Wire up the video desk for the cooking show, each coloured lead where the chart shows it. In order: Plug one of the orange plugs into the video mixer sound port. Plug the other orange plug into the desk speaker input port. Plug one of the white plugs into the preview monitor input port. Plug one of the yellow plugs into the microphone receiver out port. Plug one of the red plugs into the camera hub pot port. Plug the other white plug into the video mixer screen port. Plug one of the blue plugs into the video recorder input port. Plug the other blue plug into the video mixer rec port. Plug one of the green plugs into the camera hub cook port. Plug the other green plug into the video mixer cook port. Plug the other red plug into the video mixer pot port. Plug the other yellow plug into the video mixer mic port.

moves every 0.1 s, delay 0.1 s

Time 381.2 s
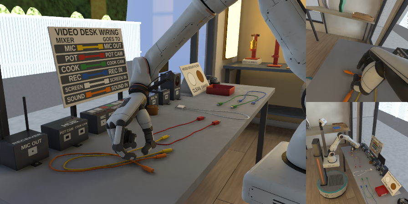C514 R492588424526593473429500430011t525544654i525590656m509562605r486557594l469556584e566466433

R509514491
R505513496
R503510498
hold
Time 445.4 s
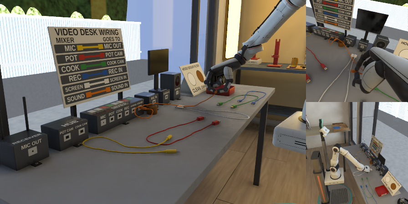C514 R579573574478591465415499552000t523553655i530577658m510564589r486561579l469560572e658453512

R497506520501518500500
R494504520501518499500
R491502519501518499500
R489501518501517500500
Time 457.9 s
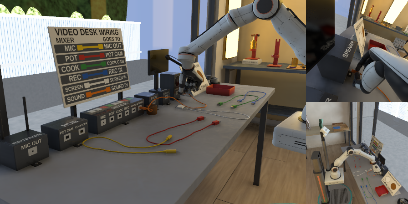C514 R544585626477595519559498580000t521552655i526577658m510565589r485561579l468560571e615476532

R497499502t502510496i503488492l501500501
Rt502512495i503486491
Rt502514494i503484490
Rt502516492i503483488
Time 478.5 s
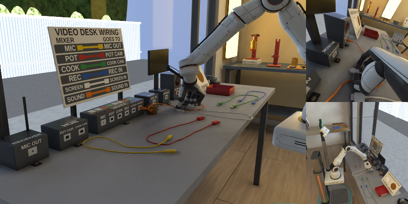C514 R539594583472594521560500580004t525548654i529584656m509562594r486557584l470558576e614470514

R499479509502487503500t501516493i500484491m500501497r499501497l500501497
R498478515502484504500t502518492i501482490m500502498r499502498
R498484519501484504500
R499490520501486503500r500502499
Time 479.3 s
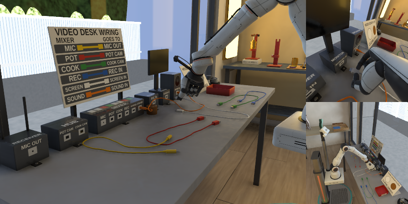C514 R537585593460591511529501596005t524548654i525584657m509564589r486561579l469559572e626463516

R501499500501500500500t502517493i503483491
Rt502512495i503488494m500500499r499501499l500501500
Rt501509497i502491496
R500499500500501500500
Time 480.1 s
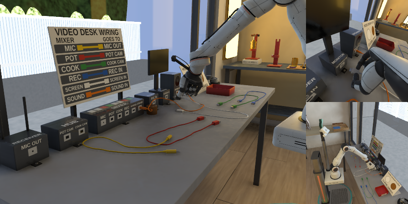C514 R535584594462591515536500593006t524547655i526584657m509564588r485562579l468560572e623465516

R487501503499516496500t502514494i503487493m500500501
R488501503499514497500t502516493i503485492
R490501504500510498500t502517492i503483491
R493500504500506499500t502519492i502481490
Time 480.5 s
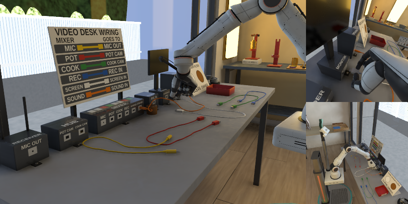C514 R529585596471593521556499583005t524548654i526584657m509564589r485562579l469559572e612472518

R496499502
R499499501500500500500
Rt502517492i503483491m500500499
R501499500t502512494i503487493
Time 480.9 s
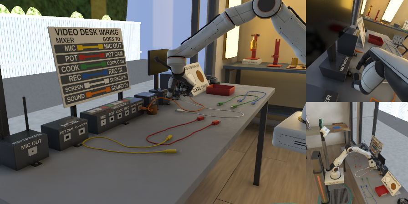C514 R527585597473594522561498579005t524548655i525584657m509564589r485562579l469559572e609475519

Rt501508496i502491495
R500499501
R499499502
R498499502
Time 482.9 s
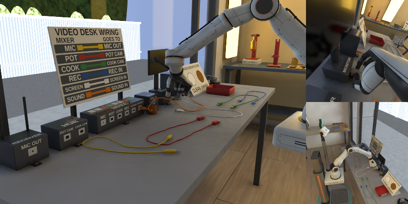C514 R525585599473594522561498580004t523549654i528584657m509564589r485562579l469559572e607477520

R494499502
R493499503
R492498503
R494499502500499500500
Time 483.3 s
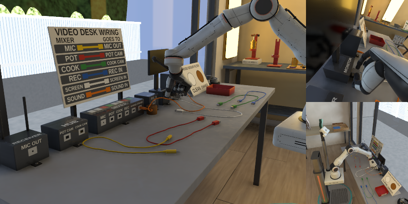C514 R524585600473594522561498580004t523549654i528584657m509564589r485562579l469559572e607478521

Rt506517492
hold
hold
R497499501
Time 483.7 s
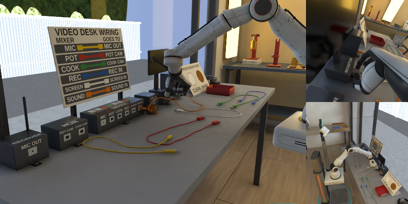C514 R524585600473594522561498579004t523549654i528584657m509564589r485562579l469559572e607478521

R500499499
R501499498
R502499498
R502499498
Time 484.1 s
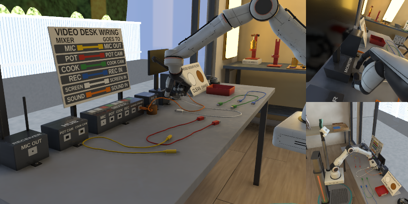C514 R524585599473594522560498580005t524549654i528584657m509564589r485562579l469559572e607478520

hold
hold
R502499498
R503499498
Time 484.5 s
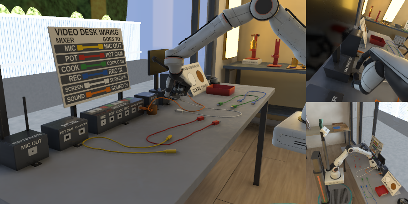C514 R524585599473594522560498580005t525548654i528584657m509564589r485562579l469559572e607477520

R504499498
hold
R504499498500500500500
hold
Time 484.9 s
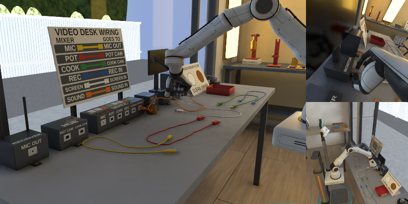C514 R524585599473594522560498580005t526548655i528584657m509564589r485562579l469559572e608477520

hold
R503499499
Rt502514494i501485492
R502499500t501505498i500495498
R501499500t500499500i500501500l500500501
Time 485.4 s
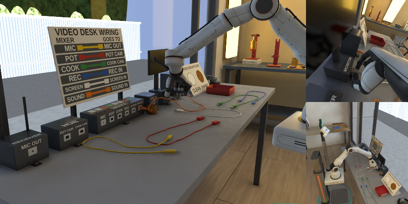C514 R524585599473594522559498580005t527548655i528584657m509564589r485562579l469559572e608477520

R500499501t500499500l500500501
Rt500498500i500502500l501500500
R500499501t500498500i500502500l501500500
Rt500494500i499506499m500499502r500499502l501499501
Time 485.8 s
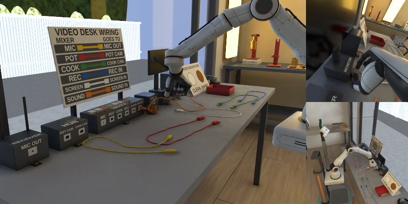C514 R524585599473594522560498580009t526545655i528586658m509564589r485562579l468559572e607477520

Rt499495500i498506499m500499508l500500504
Rt499498500i498504499m500497511r501497508l501498505
R501499500i498501500m500498510r500498505l501497508
Rt499501500m499500507r500498509l501497507
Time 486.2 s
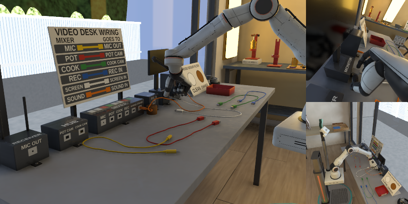C514 R524585599473594522560498580015t525541655i526592657m509561599r486559584l469558576e607477520

R501498500t499501500i499499500m499501505r500499507l500501504
R505491497r500499506l501500502
R510483494500501500500m500500502l501500502
R515479491500505500500
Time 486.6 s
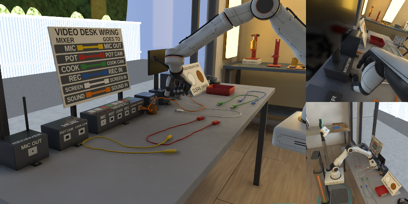C514 R525583598473594522560498580014t524542655i525592657m508562605r486557593l469556582e608476520

R518480489500510500500r500500501l501499502
R519486488499514500500
R518491488499516500500
R518494488500517500500
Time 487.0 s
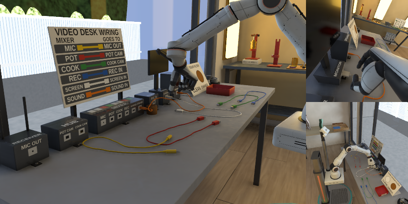C514 R533576594476594526572499570013t524542655i525592657m509561605r486557594l470555585e612472517

R519496488500517500500
R520498488499516499500
R520499488499516499500
R519501488499517500500
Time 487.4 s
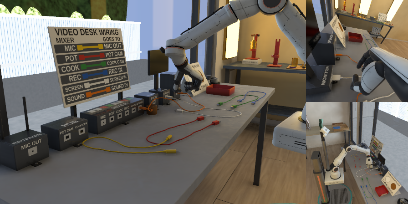C514 R541575589483594530586500550013t524542655i525592657m509561605r486557594l470555585e612472516

R519501488500517500500
R516501490500514499500
R513500492499510499500
R508500496499506500500
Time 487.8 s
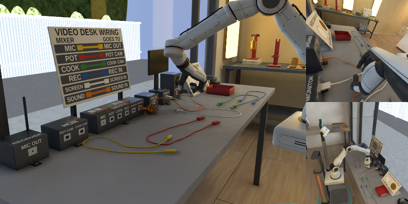C514 R549575584490594533595500530013t524542655i525592657m509561605r486557594l470555585e611473516

hold
hold
hold
B500502500
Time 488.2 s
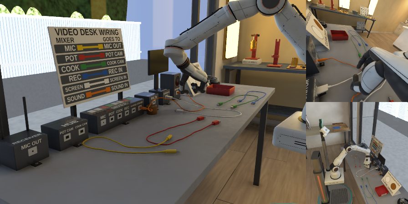C514 R550575583491594533596500527013t524542655i525592657m509561605r486557594l470555585e611473516

B499508500
B497516500
B495525500
B493533500
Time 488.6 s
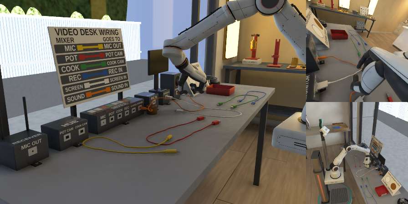C514 R547575579491594533596500527013t524542655i525592657m509561605r486557594l470555585e609473513

B492541500
B491548500
B491553500
B489559500
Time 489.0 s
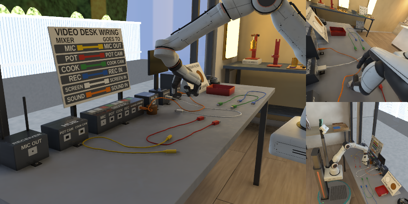C514 R537575563491594533596500527013t524542655i525592657m509561605r486557594l470555585e600473498

B488563500
B488567500
B488567500
B487568500
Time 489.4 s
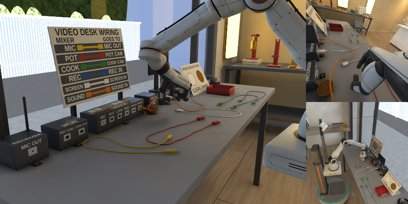C514 R522575539491594533596500527013t524542655i525592657m509561605r486557594l470555585e585473475

B487569500
B488567500
B488565500
B488562500
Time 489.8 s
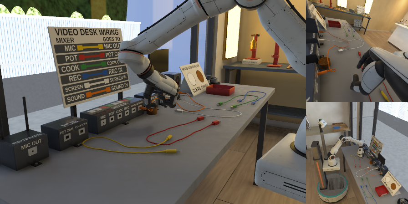C514 R506575513491594533596500527013t524542655i525592657m509561605r486557594l470555585e569473449

B489556500
B491551500
B492545500
B493538500
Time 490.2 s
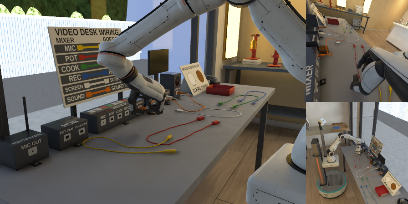C514 R494575492491594533596500527013t524542655i525592657m509561605r486557594l470555585e556473427

B494530500
B496522500
B498513500
hold
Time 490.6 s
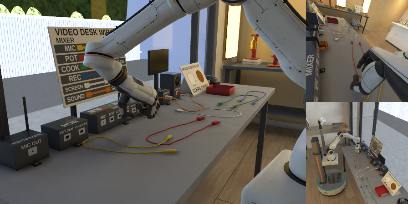C514 R487575482491594533596500526013t524542655i525592657m509561605r486557594l470555585e549473416

hold
hold
hold
R502499499
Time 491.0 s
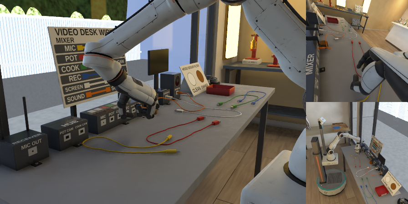C514 R487575482491594533596500527013t524542655i525592657m509561605r486557594l470555585e548473415

R510500495
R517500490500501500500
R520499486500506500500
R520500486500511500500
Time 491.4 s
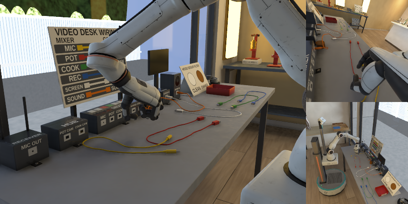C514 R492576479491594533597500525013t524542655i525592657m509561605r486557594l470555585e550471413

R518501489500514500500
R515501491500516500500
R514501492500517500500
R514501491499517500500
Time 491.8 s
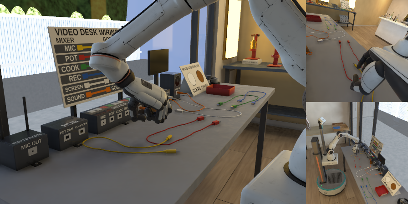C514 R499576474498594535600501504013t524542655i525592657m509561605r486557594l470555585e551470413

R514502491499516500500
R513502492500516500500
R514502493500516499500
R514503493500516499500
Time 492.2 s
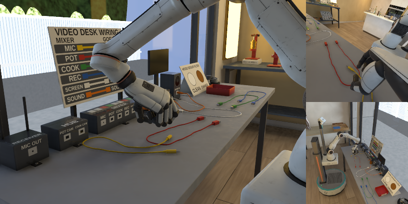C514 R505577470507594534598501479013t524542655i525592657m509561605r486557594l470555585e550471415

R515507493500515500500
R515511495499512500500
R513514499499507500500
R508514502
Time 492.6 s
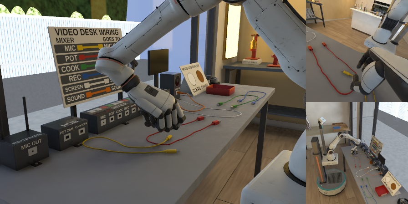C514 R511581468514594532592500460013t524542655i525592657m509561605r486557594l470555585e550472418

R504508501
R502502500
hold
hold
R503503506500499500500t500501499i500498499
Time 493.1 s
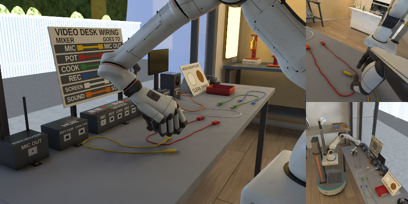C514 R512585468514594531591500459013t524542655i525592657m509561605r486557594l470555585e550473419

R505507511t501505498i501494498m500500498r500500498l500501498
R507511514500499500500t500501499i500498499m500501500r500500499l500501500
R507512514t500505498i500495498m500500498r500500497l500500498
R506514511500499500500t499499501i499501501m500500502r500500501l501499501
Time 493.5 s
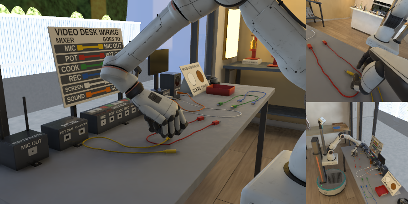C514 R514588472514594532592500460009t525545654i525588655m509562604r486557593l470556583e549475421

R503513506t500501500i500498500m500500501r500501500l501500500
R502510502t500498501i500502501r500500502l500500502
R501507501t500499501l500500501
hold
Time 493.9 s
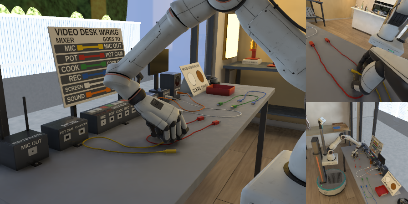C514 R515594475514594532592500461008t524546654i525588656m509561605r486557593l470556584e547477424

R501500500
hold
Rt500499501i499500501
hold
R501501500t500498501
R501502500
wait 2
Rt500504500i501495500
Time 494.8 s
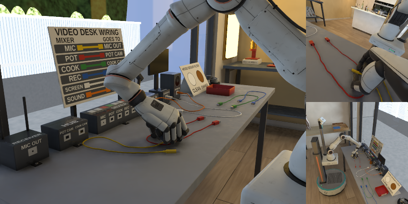C514 R515594475514594532592500461009t525545654i525589657m509562605r486557594l470555585e547477424

hold
hold
Rt499503500i500495500
Ri500495500
Ri500495500
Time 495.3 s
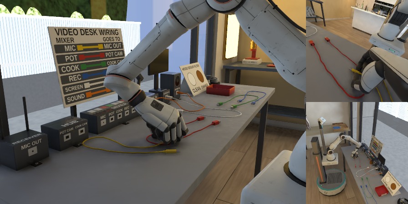C514 R515594475514594532592500461003t525549654i526585657m509562605r486557594l470555585e547477424

Rt500503500i501495500
Rt500503501i501495500
Rt500499501i500499500
Rt501506497i501493496m500500499r500500498l501500498
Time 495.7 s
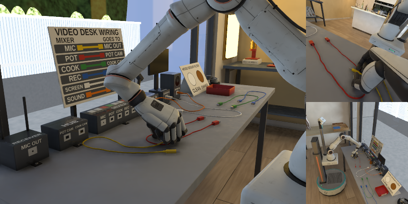C514 R515594475514594532592500461000t525551654i526580657m509562605r486557594l470555585e547477424

Rt501514493i502486492m500500496r500500496l501500496
Rt502520491i503481489m500500495r500500496
Rm500500495r500500496l501501496
Rt502517492m500500495r500500496l501501496
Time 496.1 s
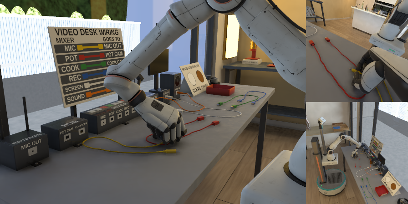C514 R515595476514594532592500461000t525553653i527578656m509562601r486557590l470555581e547478424

Rt502518491i500482490m500500496r500500496
Rm500500496r500501496l500501497
Rm500500496r500501496l500501497
Rm500500496r500501496l500501497
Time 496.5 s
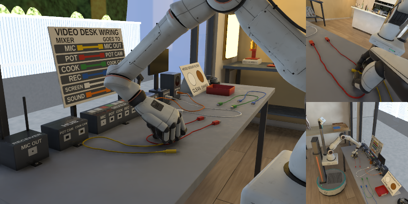C514 R515594476513594532592500461000t524553654i528578656m509562596r486557586l470557577e547477424

R501497499m500501496r499501496l500501497
R501486499
R500473499500497500500m500502498r499502498l500501498
R500460499501492500500t503516492i503485491m500502498l500501499
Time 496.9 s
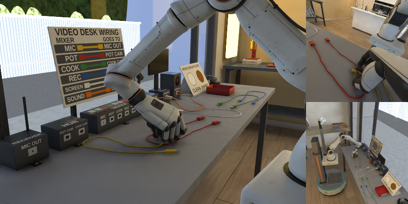C514 R515592475514594532592500461000t524553654i527578656m509563591r486558581l469558573e548476424

R498456495501487500500r500502499l500501499
R492457488501484500500t503518491i499483490r500502499
R486464481501483500500t504519489i492487492
R481474473501482500500t506519489i495486491
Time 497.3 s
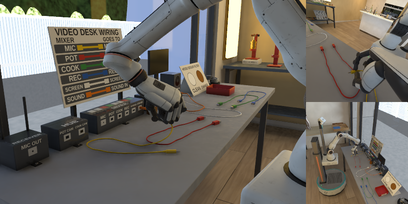C514 R513575473507594534598501478000t522554654i535575655m509565589r486560580l469560572e556467416

R477485468501482499500t507518490i499483490
R475493465502483499500
R474497465502483500500
R475499464501482500500
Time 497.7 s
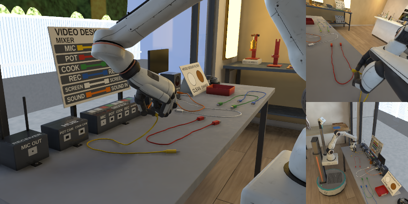C514 R503567460498593536600501505000t524553654i526577657m509564589r486561579l469560572e559463406

R475499464500482500500
R474499465500482501500
R474499465500482501500
R474500465500482501500
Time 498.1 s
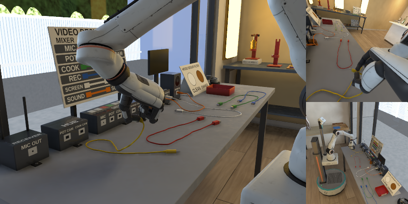C514 R490567445488593536595500531000t524553654i526577657m509564589r486561579l469560572e558463398

R473500468500483501500
R469499471500482501500
R466499475500482501500
R463499480500482502500
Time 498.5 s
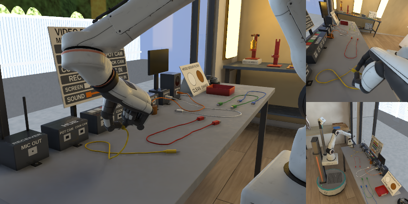C514 R477567430479592533583499555000t524553654i526577657m509564589r486561579l469560572e556464392

R460500485500482502500
R459500490500482501500
R457500494500482502500
R457501496500482502500
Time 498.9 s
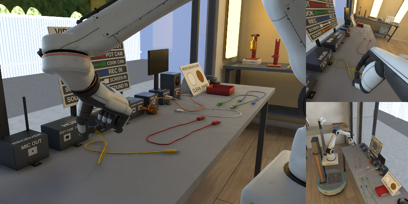C514 R459567423471592527566499575000t524553654i526577657m509564589r486561579l469560572e551468388

R458505498500481502500
R460512500500481502500
R467520502500483503500
R477527504500486503500
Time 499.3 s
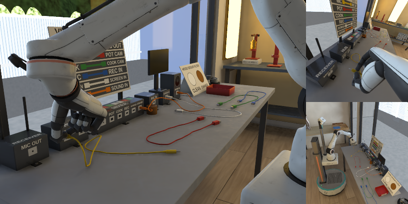C514 R440570420464592518543499590000t524553654i526577657m509565589r486561579l469560572e546472387

R486528505499489502500
R493524504
R498516504500498502500
R500507503t503518490i503483489
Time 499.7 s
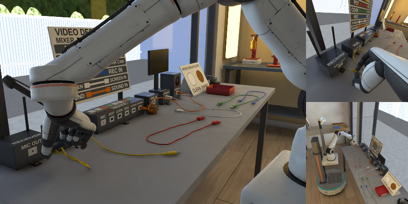C514 R432582421461591512528500596000t524553654i526577657m509565589r486561579l469560572e541476388

R501500502t503516492i503485491
Rt503514493i502487492
Rt502510495i499491494m500500499r500501499l500500499
Rt502508496i499492495
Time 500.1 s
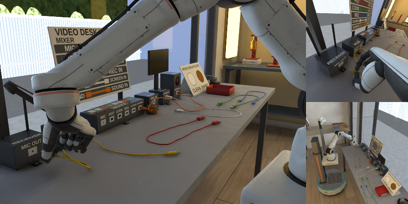C514 R431584422459591512528500596000t524553654i529577657m509565589r486561579l469560572e541476389

Rl501500500
Rm500500501
hold
R500499500500502499500
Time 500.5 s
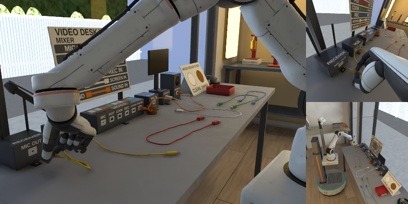C514 R431584422459591512528500596000t524553654i527578657m509564588r486562579l469560571e541476389

R497499500499505498500
R493500500499508497500
R491501501499511495500t502509495i501491495r499500500
R491501501498513494500t502511495i502489494
